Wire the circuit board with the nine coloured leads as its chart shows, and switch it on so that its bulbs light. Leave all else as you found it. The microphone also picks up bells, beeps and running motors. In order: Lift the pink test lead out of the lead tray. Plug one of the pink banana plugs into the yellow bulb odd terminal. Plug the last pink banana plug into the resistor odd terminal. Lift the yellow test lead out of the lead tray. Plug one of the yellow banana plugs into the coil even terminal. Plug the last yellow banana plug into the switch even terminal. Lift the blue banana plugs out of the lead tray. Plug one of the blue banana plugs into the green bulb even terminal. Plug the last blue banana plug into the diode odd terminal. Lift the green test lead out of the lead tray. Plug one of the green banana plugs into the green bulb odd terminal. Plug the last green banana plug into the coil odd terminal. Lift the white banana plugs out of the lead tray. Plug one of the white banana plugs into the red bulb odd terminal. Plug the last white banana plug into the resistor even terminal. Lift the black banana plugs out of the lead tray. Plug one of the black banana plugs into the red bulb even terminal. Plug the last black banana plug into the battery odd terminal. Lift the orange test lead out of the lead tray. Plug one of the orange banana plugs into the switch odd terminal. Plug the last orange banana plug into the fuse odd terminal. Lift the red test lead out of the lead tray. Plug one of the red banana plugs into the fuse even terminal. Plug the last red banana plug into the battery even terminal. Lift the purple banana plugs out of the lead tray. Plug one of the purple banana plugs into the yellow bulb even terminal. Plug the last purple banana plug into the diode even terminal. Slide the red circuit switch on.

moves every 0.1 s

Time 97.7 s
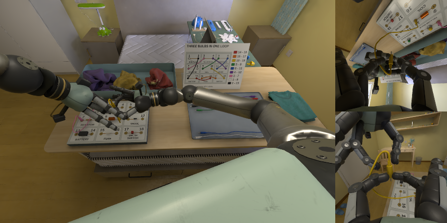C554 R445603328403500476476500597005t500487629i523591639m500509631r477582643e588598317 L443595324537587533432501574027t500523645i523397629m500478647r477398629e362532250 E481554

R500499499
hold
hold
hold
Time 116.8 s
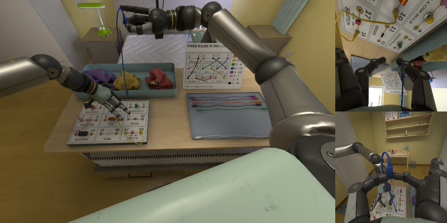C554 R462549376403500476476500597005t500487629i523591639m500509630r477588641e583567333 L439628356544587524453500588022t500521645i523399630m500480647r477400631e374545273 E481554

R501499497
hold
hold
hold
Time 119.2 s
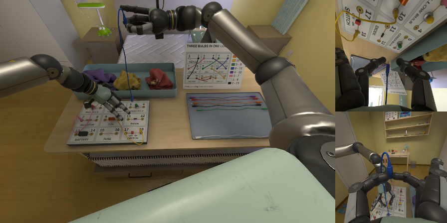C554 R463549376403500476476500597005t500487629i523591639m500509630r477588641e584567333 L439628356544587524453500588022t500521645i523399630m500480647r477400631e374545273 E481554

hold
hold
hold
hold
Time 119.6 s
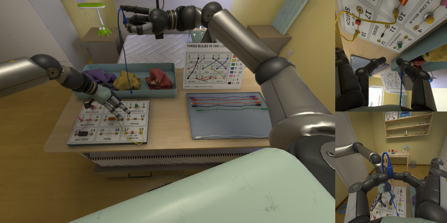C554 R463549376403500476476500597005t500487629i523591639m500509630r477588641e584567333 L439628356544587524453500588022t500521645i523399630m500480647r477400631e374545273 E481554

hold
hold
hold
hold
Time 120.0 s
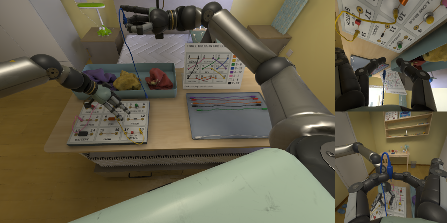C554 R463549376403500476476500597005t500487629i523591639m500509630r477588641e584567333 L439628356544587524453500588022t500521645i523399630m500480647r477400631e374545273 E481554

hold
hold
hold
hold
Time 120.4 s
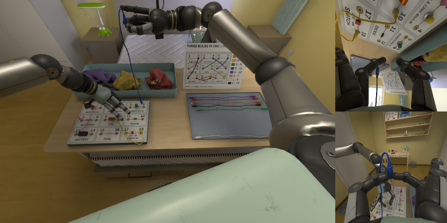C554 R463549376403500476476500597005t500487629i523591639m500509630r477588641e584567333 L439628356544587524453500588022t500521645i523399630m500480647r477400631e374545273 E481554

hold
hold
hold
hold
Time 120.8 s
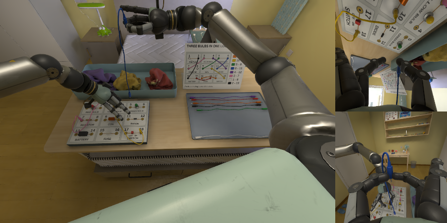C554 R463549376403500476476500597005t500487629i523591639m500509630r477588641e584567333 L439628356544587524453500588022t500521645i523399630m500480647r477400631e374545273 E481554

hold
hold
hold
hold
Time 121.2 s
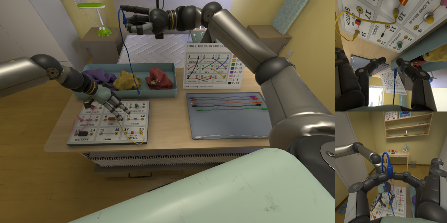C554 R463549376403500476476500597005t500487629i523591639m500509630r477588641e584567333 L439628356544587524453500588022t500521645i523399630m500480647r477400631e374545273 E481554

hold
hold
hold
hold
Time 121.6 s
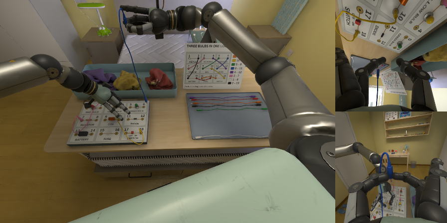C554 R463549376403500476476500597005t500487629i523591639m500509630r477588641e584567333 L439628356544587524453500588022t500521645i523399630m500480647r477400631e374545273 E481554

hold
hold
hold
hold
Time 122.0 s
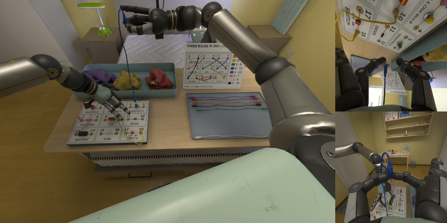C554 R463549376403500476476500597005t500487629i523591639m500509630r477588641e584567333 L439628356544587524453500588022t500521645i523399630m500480647r477400631e374545273 E481554

hold
hold
hold
hold
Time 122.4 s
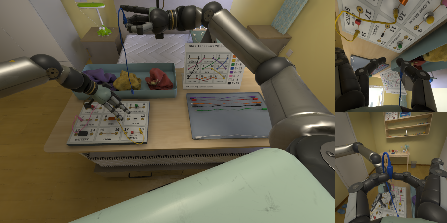C554 R463549376403500476476500597005t500487629i523591639m500509630r477588641e584567333 L439628356544587524453500588022t500521645i523399630m500480647r477400631e374545273 E481554

hold
hold
hold
hold
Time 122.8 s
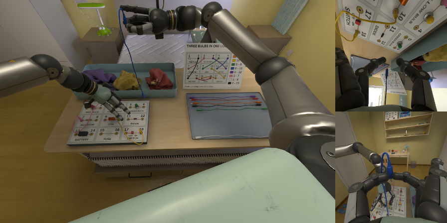C554 R463549376403500476476500597005t500487629i523591639m500509630r477588641e584567333 L439628356544587524453500588022t500521645i523399630m500480647r477400631e374545273 E481554

hold
hold
hold
hold
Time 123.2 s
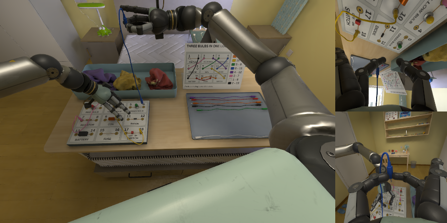C554 R463549376403500476476500597005t500487629i523591639m500509630r477588641e584567333 L439628356544587524453500588022t500521645i523399630m500480647r477400631e374545273 E481554

hold
hold
hold
hold
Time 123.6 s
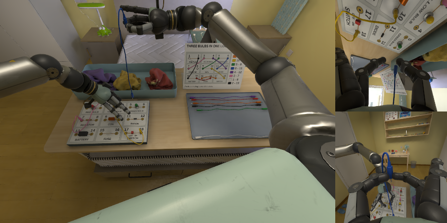C554 R463549376403500476476500597005t500487629i523591639m500509630r477588641e584567333 L439628356544587524453500588022t500521645i523399630m500480647r477400631e374545273 E481554

hold
Rt500502499m500494496
hold
hold
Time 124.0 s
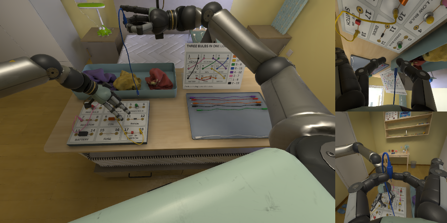C554 R463549376403500476476500597005t500487629i523591639m500509630r477588641e584567333 L439628356544587524453500588022t500521645i523399630m500480647r477400631e374545273 E481554

hold
hold
hold
hold
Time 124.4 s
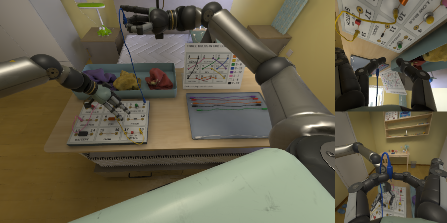C554 R463549376403500476476500597005t500487629i523591639m500509630r477588641e584567333 L439628356544587524453500588022t500521645i523399630m500480647r477400631e374545273 E481554

hold
hold
hold
hold
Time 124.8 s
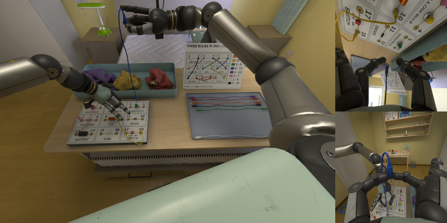C554 R463549376403500476476500597005t500487629i523591639m500509630r477588641e584567333 L439628356544587524453500588022t500521645i523399630m500480647r477400631e374545273 E481554

hold
hold
hold
hold
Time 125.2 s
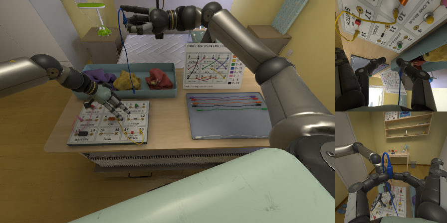C554 R463549376403500476476500597005t500487629i523591639m500509630r477588641e584567333 L439628356544587524453500588022t500521645i523399630m500480647r477400631e374545273 E481554

hold
hold
hold
hold
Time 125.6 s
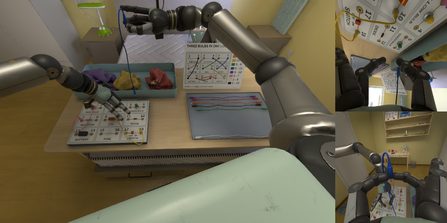C554 R463549376403500476476500597005t500487629i523591639m500509630r477588641e584567333 L439628356544587524453500588022t500521645i523399630m500480647r477400631e374545273 E481554

hold
hold
hold
hold
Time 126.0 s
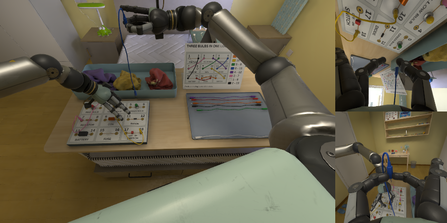C554 R463549376403500476476500597005t500487629i523591639m500509630r477588641e584567333 L439628356544587524453500588022t500521645i523399630m500480647r477400631e374545273 E481554

hold
hold
hold
hold
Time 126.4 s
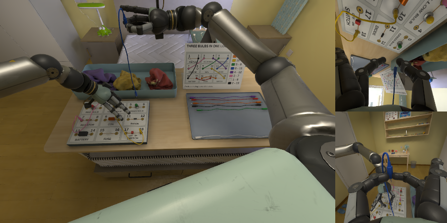C554 R463549376403500476476500597005t500487629i523591639m500509630r477588641e584567333 L439628356544587524453500588022t500521645i523399630m500480647r477400631e374545273 E481554

hold
hold
hold
hold
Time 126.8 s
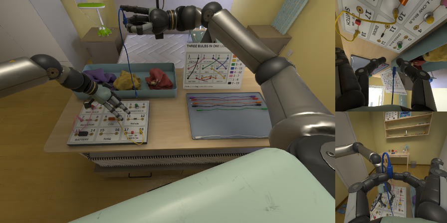C554 R463549376403500476476500597005t500487629i523591639m500509630r477588641e584567333 L439628356544587524453500588022t500521645i523399630m500480647r477400631e374545273 E481554

hold
hold
hold
hold
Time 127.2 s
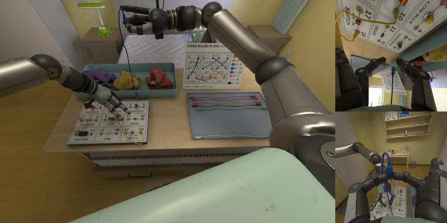C554 R463549376403500476476500597005t500487629i523591639m500509630r477588641e584567333 L439628356544587524453500588022t500521645i523399630m500480647r477400631e374545273 E481554

hold
hold
hold
hold
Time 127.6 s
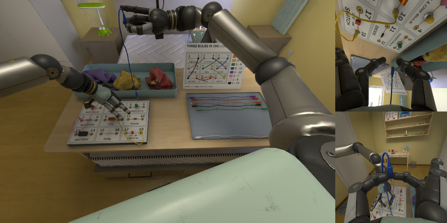C554 R463549376403500476476500597005t500487629i523591639m500509630r477588641e584567333 L439628356544587524453500588022t500521645i523399630m500480647r477400631e374545273 E481554

hold
hold
hold
hold
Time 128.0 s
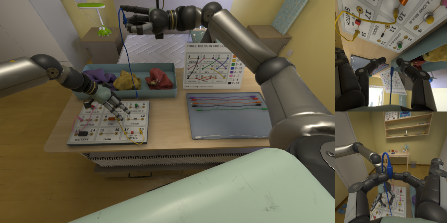C554 R463549376403500476476500597005t500487629i523591639m500509630r477588641e584567333 L439628356544587524453500588022t500521645i523399630m500480647r477400631e374545273 E481554

hold
hold
hold
hold
hold
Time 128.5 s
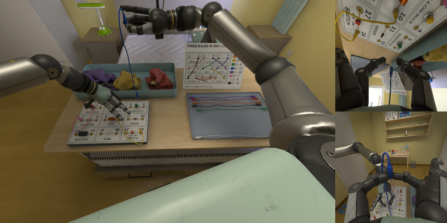C554 R463549376403500476476500597005t500487629i523591639m500509630r477588641e584567333 L439628356544587524453500588022t500521645i523399630m500480647r477400631e374545273 E481554

hold
hold
L501499499500499500500
L505499500499494500500t500504500m500497500
L511498501499488501500t500505500m500496500
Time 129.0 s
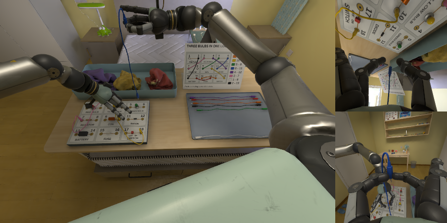C554 R463549376403500476476500597005t500487629i523591639m500509630r477588641e584567333 L440628356542587526447501585025t500522645i523399630m500479647r477400631e375545273 E481554

L519498502499479502500m500496500
L526497503498470502500
L529497504499467502500
L529497506501467501500
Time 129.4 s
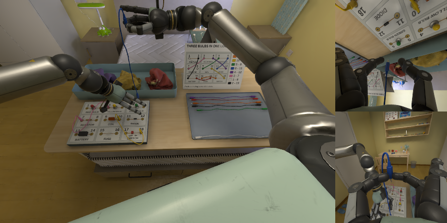C554 R463549376403500476476500597005t500487629i523591639m500509630r477588641e584567333 L451628359526588539417500555031t500526645i523399630m500476647r477400631e379546278 E481554

L526498508502468500500e529500527
L522498511503470499500e531501526
L515500510503477499500e527501521
L508501507502485499500e518504513
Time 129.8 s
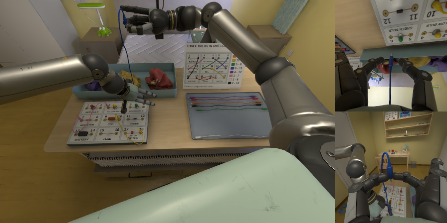C554 R463549376403500476476500597005t500487629i523591639m500509630r477588641e583567333 L458627363509587549402499519032t500526645i523399630m500476647r477400631e390546288 E481554

L502499504502492500500e510502507
hold
L499499498500500500500
hold
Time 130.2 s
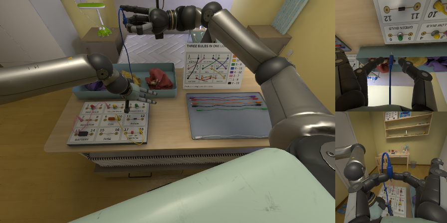C554 R463549375403500476476500597005t500487629i523591639m500509630r477588641e584567333 L459627364507586550401499515032t500526645i523399630m500476647r477400631e393546289 E481554

L500499499
L500499500500499500500t500498500i500499499m500502500r500498498
L502498504500490500500t500495500m500506500
L503498507500482500500t500495500
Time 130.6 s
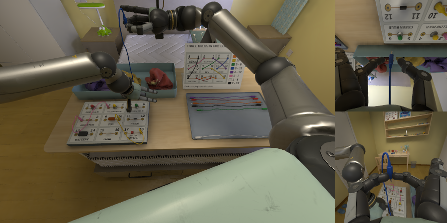C554 R463549376403500476476500597005t500487629i523591639m500509630r477588641e584567333 L459627366502586551400499505026t500523645i523399631m500479647r477400632e395546291 E482554

L503499507500487500500t500495500m500506500
L501499505500495500500t500495500m500506500
Lt500495500m500506500
Lt500495500m500506500
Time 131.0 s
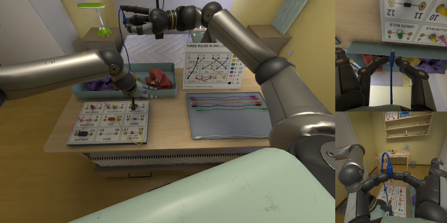C554 R463549376403500476476500597005t500487629i523591639m500509630r477588641e583567333 L459627368498586550400499497014t500518645i523399631m500486647r477400632e400547293 E481554

Lt500495500m500506500
Lt500495500m500506500
Lt500495500m500506500
Lt500492497i500499499m500513494r500498498
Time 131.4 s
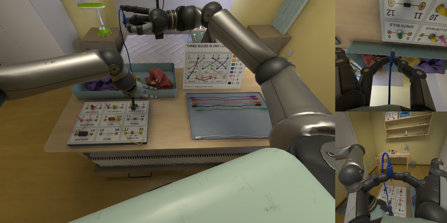C554 R463549376403500476476500597005t500487629i523591639m500509630r477588641e583567333 L460627368498586551400499497007t500514646i523399631m500489648r477400632e400547293 E481554

Lt500484492i500502502m500526485r500501501
Lt500477487i500505504m500535476r500504503
Li500507506r500506505
Lt500477488i500507505m500535477r500507505
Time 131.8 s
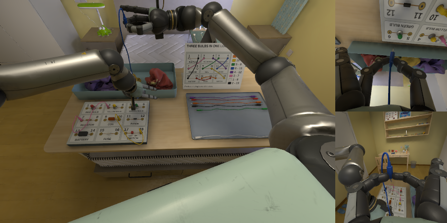C554 R463549376403500476476500597005t500487629i523591639m500509630r477588641e583567333 L460627368498586551400499497004t500513644i523404635m500491647r477404635e400547293 E481554

R500500499 L500499499500501500500i500507505r500507505
R505506500 L500501500499505499500i500506504
R512514502 L500504502498510498500i500506504r500505503
R522526506 L499507505498518497500
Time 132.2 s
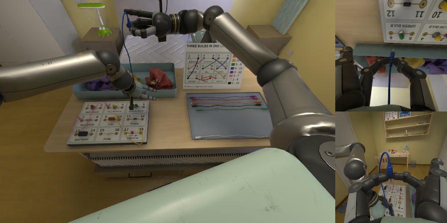C554 R466554377403500476476500597005t500487629i523591639m500509630r477588641e585568332 L460629369505587548400501508004t500512644i523412641m500491647r477412641e398547293 E481554

R531535510 L500509507498525495500
R536541511 L500512508498527494500i500502501r500504502e486509492
R537542512 L501515508499526494500e493509496
R536540511 L500522506501520495500
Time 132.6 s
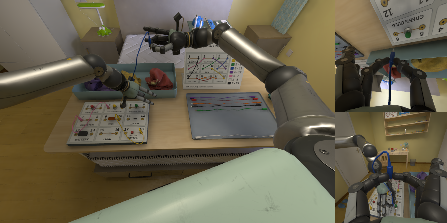C554 R482571382403500476476500597005t500487629i523591639m500509630r477588641e593571328 L461635373529587540411509544004t500512644i523415642m500491647r477416643e393551289 E482554

R535539511 L500529503501513497500i500502501r500504502
R536540511 L499530500500507499500
R536541511 L499526499
R536542511500500500500 L499519498i500502501r500502501
